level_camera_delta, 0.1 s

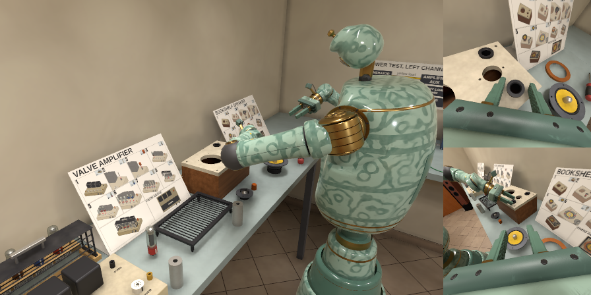R 361 469 1495, -81 43 -40, -44 -2 90, 40. L 83 577 1334, -15 58 80, 98 0 19, 48. Base. Camera 735, 0 40 92, 100 0 0

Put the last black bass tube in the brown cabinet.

R500500500 L499496499500500500500 B500500500
